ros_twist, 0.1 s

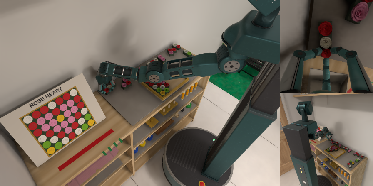R 692 120 805, 0 0 -100, -82 58 0, 27, tips 0 -22 151, 19 11 152, -18 10 152. Base. Camera 129 765 1731, 29 -58 -76, -89 -45 0

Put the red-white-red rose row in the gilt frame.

twist: {linear: {x: 0.000, y: 0.000, z: 0.024}, angular: {x: 0.00, y: 0.00, z: 0.00}}
gripper: {position: 0.012}
thumb: {thumb_x: 0.000, thumb_y: 0.000, thumb_z: 0.000}
index: {index_x: 0.000, index_y: 0.000, index_z: 0.000}
middle: {middle_x: 0.000, middle_y: 0.000, middle_z: 0.000}
cmd_vel: {linear: {x: 0.000, y: 0.000}, angular: {z: 0.00}}
